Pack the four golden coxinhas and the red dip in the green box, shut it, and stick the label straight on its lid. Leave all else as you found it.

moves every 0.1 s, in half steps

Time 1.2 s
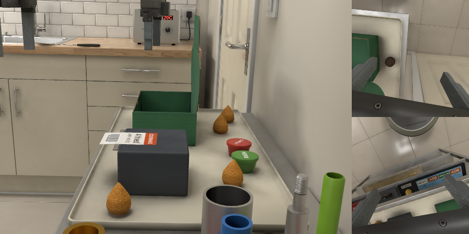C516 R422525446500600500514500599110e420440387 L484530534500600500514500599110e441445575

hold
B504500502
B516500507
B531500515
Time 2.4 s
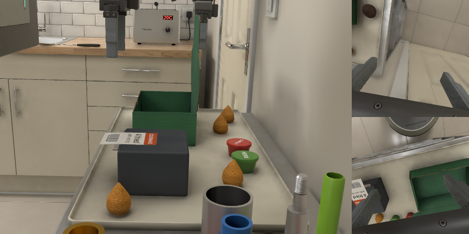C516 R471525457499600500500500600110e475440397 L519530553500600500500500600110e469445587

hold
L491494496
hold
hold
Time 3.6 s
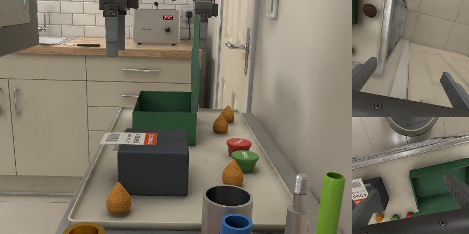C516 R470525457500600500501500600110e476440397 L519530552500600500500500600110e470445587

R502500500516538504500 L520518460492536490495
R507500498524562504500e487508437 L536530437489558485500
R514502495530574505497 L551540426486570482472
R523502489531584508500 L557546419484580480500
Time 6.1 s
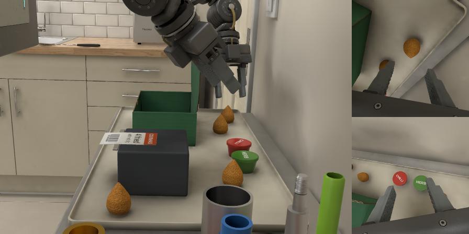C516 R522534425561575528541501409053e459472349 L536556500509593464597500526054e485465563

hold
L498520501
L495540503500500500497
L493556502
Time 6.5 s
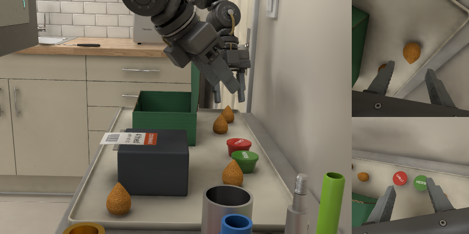C516 R522534425561575528541501409053e459472349 L535560500509593464597500526054e485468563

L498558501
L498552501
L500542502500500498497
L500524500
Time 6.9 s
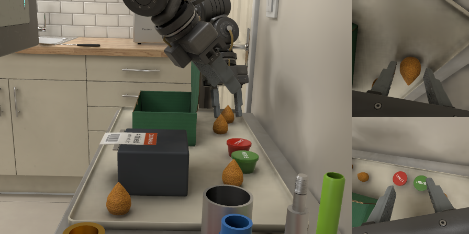C516 R522534425561575528541501409053e459472349 L535570500510593464597500526048e486475563

L500510500500500500497
hold
L498500500500500500497
Le500494500
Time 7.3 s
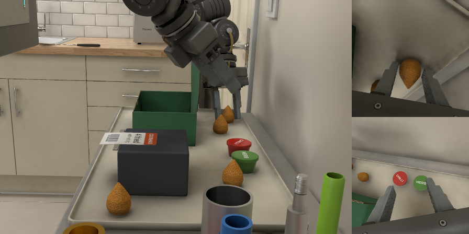C516 R522534425561575528541501409053e459472349 L535570500510593464597500526042e486476563

L500498500500500500497
L500498502
L500500500500500500497
hold
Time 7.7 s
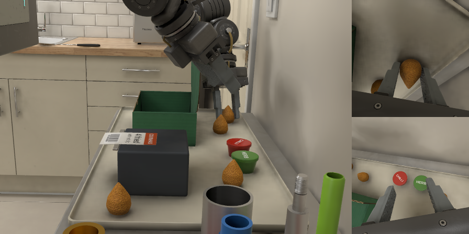C516 R522534425561575528541501409053e459472349 L535570500510593464597500526036e486475562

L500500500500500500497
hold
L500494510
L499482531500498500500
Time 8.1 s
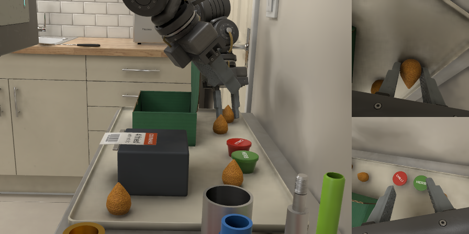C516 R522534425561575528541501409053e459472349 L535570501510593464597500526034e486475563

L500468558
L498454582500496500500
L496446598500494500500
L492440605500492500500
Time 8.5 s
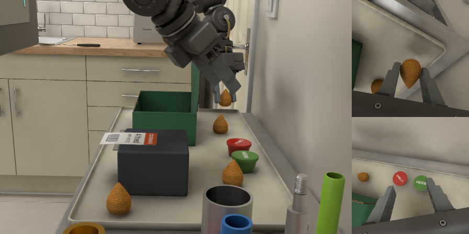C516 R522534425561575528541501409053e459472349 L534561517511593464596500529034e483469575

L479442600500488500500
L459448582500478500500
L434456560500466500500
L407464534500456500500
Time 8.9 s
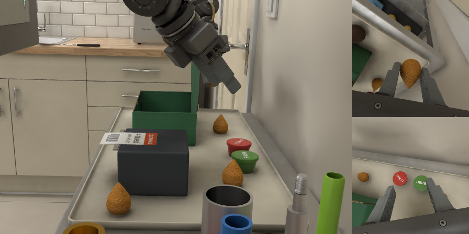C516 R522534425561575528541501409053e459472348 L525552531517593466590500545034e473462592

L389470514500448502500
L381474497500444502500
L390478479500446500500e484468504
L403484451500452500500
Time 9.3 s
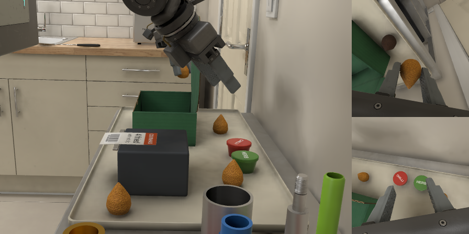C516 R522534425561575528541501409053e459472349 L504547530528592474568499573034e466458602

L426488424501460502500
L454492396501470502500
L478500381500480502500
L497504373500490502500e553484354
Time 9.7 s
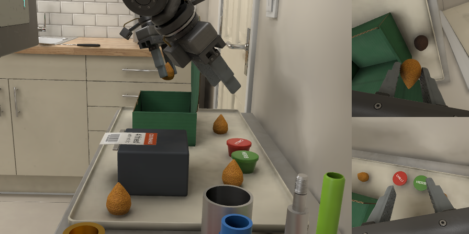C516 R522534425561575528541501409053e459472349 L496546511532593480554500584034e475452582

L509506372e542490358
L516504372
L517508374
L519514375
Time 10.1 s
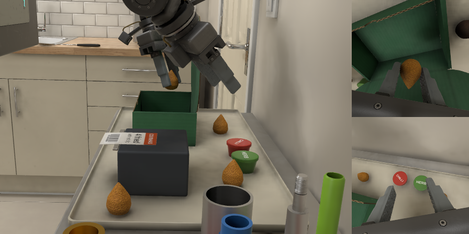C516 R522534425561575528541501409053e460472349 L499547487531593480553500585034e482451556

L519526381498498500500e513530384
L517546397e509540391
L515564417500496498500
L512578445500496498500
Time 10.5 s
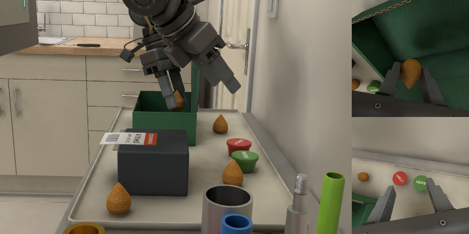C516 R522534425561575528541501409053e459472349 L502557468532593481552500586034e484459535

L505580470
L504572493498498500500e512574493
L502552500498498500510e511564507
L501528504e506538508
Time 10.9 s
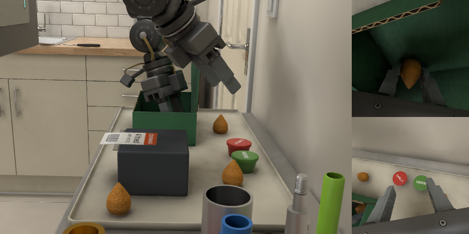C516 R522534425561575528541501409053e459472349 L503569465532593481550500587034e486472530

Le502512500
hold
hold
L500500500
hold
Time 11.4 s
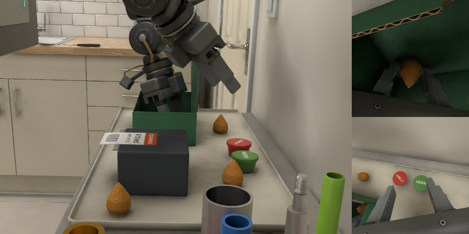C516 R522534425561575528541501409053e459472349 L503569465532593481550500587044e486473531

hold
hold
R499500498489484503500 L493474502502502499500
R500502494478464507500 L485448511504506499500
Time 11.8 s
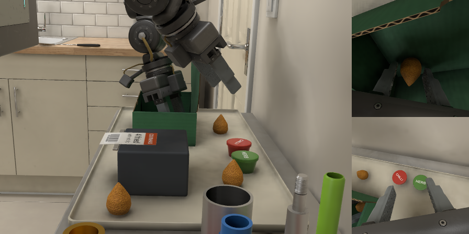C516 R522534425558576528546498411053e459472349 L502567466533593481551499586044e486473531

R499506487467442510500e500476506 L480424532510518494500
R499514479460430513500 L478420556516532492500
R503524472453424513500 L481426584528550486500
R504536468453420515500 L485438601535564482503
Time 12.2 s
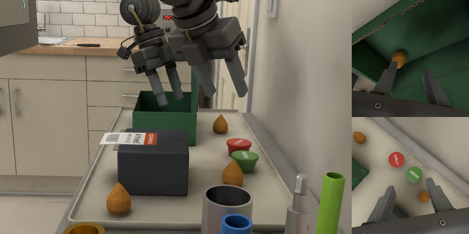C516 R522538420538588528581483444053e461468351 L498552477535593485569485570044e484459537

R507544463451420515500 L490454613542574480500e481428559
R508546461451420515500 L496464616545578478504e480438563
R506546458451418515500 L498470615547580477500
R505548462452418517500 L499476613545580476505
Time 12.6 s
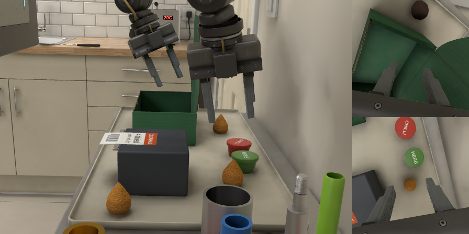C516 R523547413517598513599483499053e468464361 L497546498543590492589459520044e481447549

R506546467453422515500 L500478609545580476500
R505544472455428514500 L500478609547580479500
R503536480465442510500 L504478606547582477500
R501526486473456508500 L508476601547582477503e469500614
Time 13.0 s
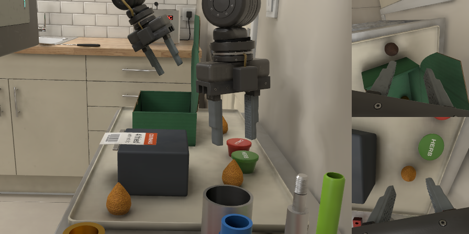C516 R524554408507599492590497544053e477463375 L498541519552585492577449461052e477444566

R500514492484476504500 L512478592545582476500e462514627
L519478581545580476500
L529480567545580476500
L540480553547580477500
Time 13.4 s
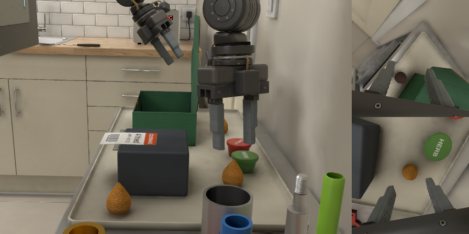C516 R524556407507599488586500550053e478463379 L502537534560579487536459416052e469449592

L554482530547582477500
L564484510545582476500e461552573
L570486493543578478500e476542546
L569488488540572479500e484530531
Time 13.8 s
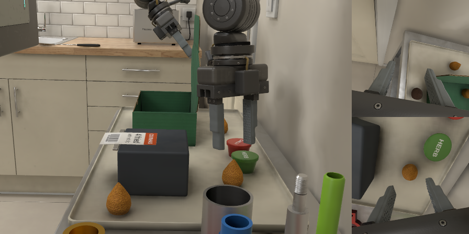C516 R524556407507599488587500550053e478463378 L514534536562576478483485403052e461458607

L555490493531558483500
R500500500 L541494500522542487500
L522496503512522493500
hold
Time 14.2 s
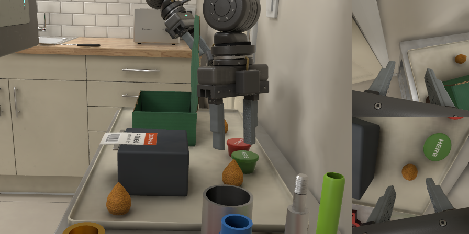C516 R524556407507599488587500550053e478463379 L521533536561574473459500409052e460462610

hold
hold
hold
R500520502
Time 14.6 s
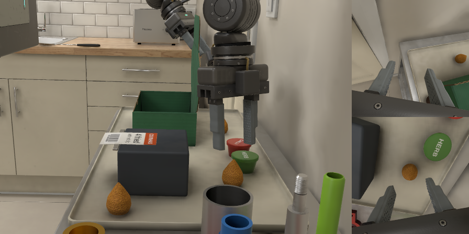C516 R524556407507599488587500550053e478463379 L521533535561574473459500409052e460462610

R500542502500500500497
R500560500
R502560499
R500554500500500498497
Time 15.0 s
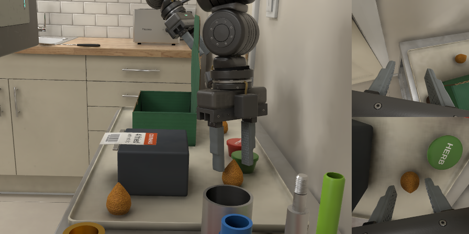C516 R524566407506599488587501550047e480469379 L521533535561574473459500409052e460462610

R500544500e505524503
R500524502500500498497e503512503
R500510500e501502502
R500500500500500500497
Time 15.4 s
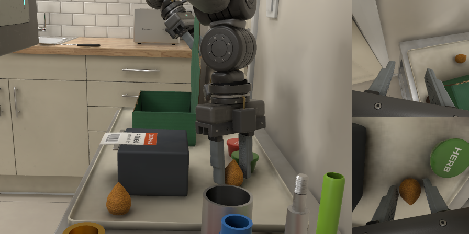C516 R524571407507599488587500550041e481472380 L521533535561574473459500409052e460462610

hold
R500498500500500500497
hold
R500500500500500500497
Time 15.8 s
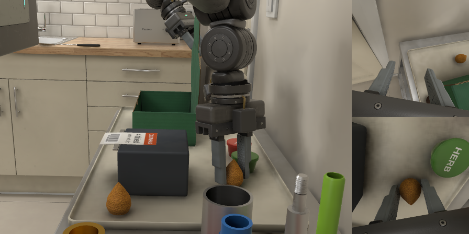C516 R524571407507599488587500550035e481472380 L521533535561574473459500409052e460462610

hold
R500498500500500500497
R498478500
R499452498
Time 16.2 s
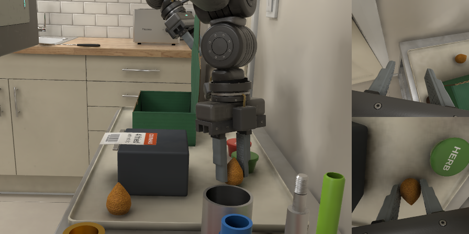C516 R524569407507599488587500550034e481471380 L521533535561574473459500409052e460462610

R497418495
R493398494
R485392502500498500500
R475400516500494500500e475420500
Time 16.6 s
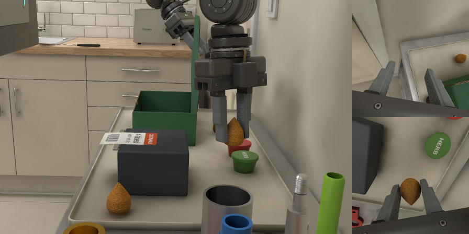C516 R523550407508599488586499551034e477460377 L521533535561574473459500409052e460462610

R457424539500490502500e479424511
R438448559500486502500
R421470575500484502500
R415484586500482500500
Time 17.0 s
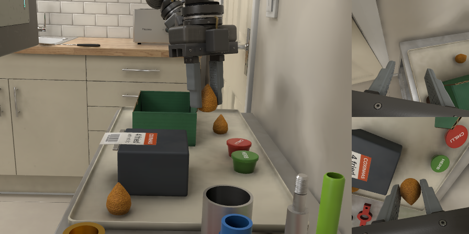C516 R511541419508599489581500558034e474449379 L521533536561574473459500409052e460462610

R417490593500482500500
R419492599500482500500
R430490606501484502500e517478574
R439490613501488502500e511462596
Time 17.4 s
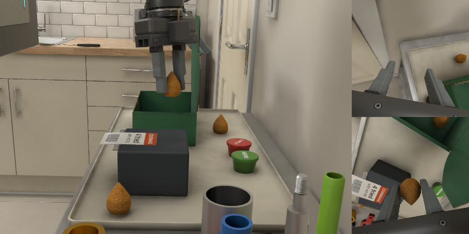C516 R496539437510599490574500567034e476445389 L521533535561574473459500409052e460462610

R458490617501492502500e508462609
R475494617500494500500e509478614
R489512609e515506605
R497534588
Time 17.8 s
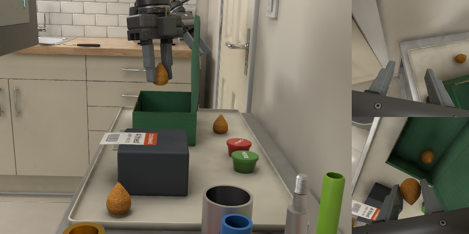C516 R492539459510599490572500570034e478440410 L521533536561574473459500409052e460462610

R500560560
R501576537502498500500
R500582518
R500580508
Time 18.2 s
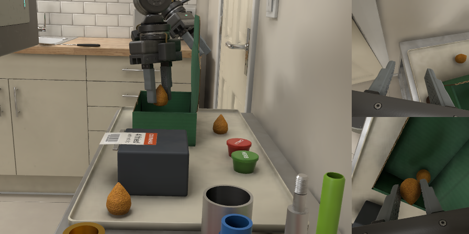C516 R492553466510599490571500570034e483451420 L521533535561574473459500409052e460462610

R500574500e520568511
R500572500500498500500
R500564498
R500556500500498500510
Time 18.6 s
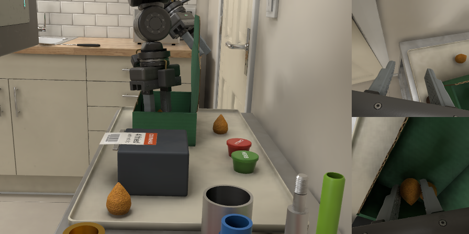C516 R492567466509599490571500571034e486463422 L521533535561574473459500409052e460462610

R500536500
hold
hold
hold
hold
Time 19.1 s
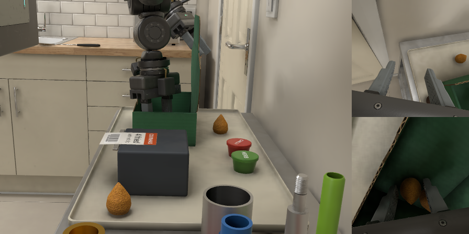C516 R492570466509599490570500571044e487466423 L521533535561574473459500409052e460462610

R500472502
R497442503
R495408503502502500500
R493396494506504501500
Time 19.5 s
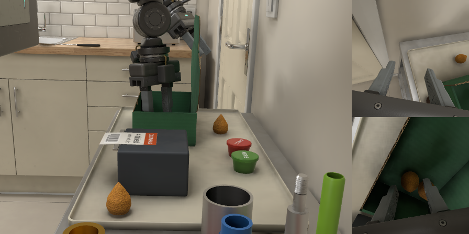C516 R492561466509599491571500571044e485459422 L521533535561574473459500409052e460462610

R493402471513512507500
R493422447521520514503
R493452414530528520500
R496474394540532522500e458516296
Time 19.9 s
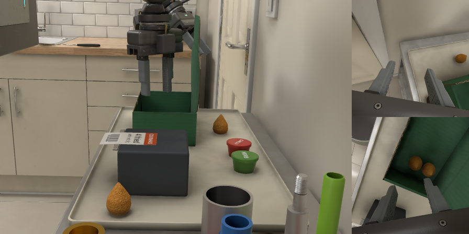C516 R490545458502600502578497562047e481451401 L521533536561574473459500409052e460462610

R499488380543538525500e439542281
R505494382545540528504e421556295
R523498392543538527500e420564332
R548502407540534522500e433558382
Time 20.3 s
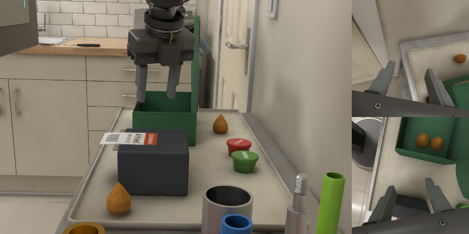C516 R491543436490594532592497540051e468460362 L521533535561574473459500409052e460462610

R578508437531526518500
R601516466522518512503
R617520502511510507500
R620522530
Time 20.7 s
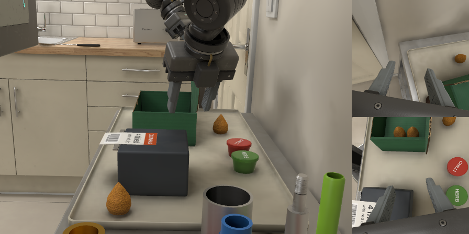C516 R509546427487586548596500526054e467467359 L521533535561574473459500409052e460462610

R611522561
R597524584
R568524606
R544520620
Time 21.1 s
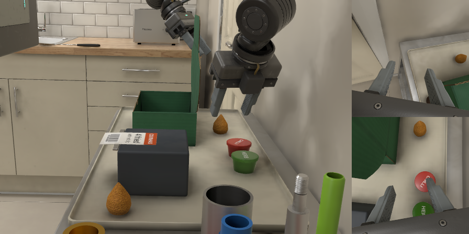C516 R527550441486586548597501526054e480471380 L521533535561574473459500409052e460462610

R517518628
R502514630
R491514626
R487510618
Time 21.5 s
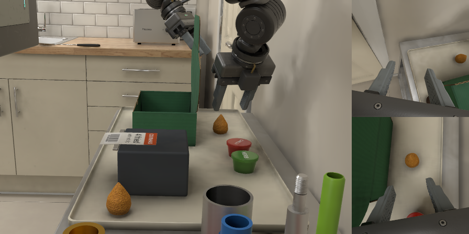C516 R529553465486587548596501526054e486474398 L521533535561574473459500409052e460462610

R487510594
R489506569
R495502536
R497500514
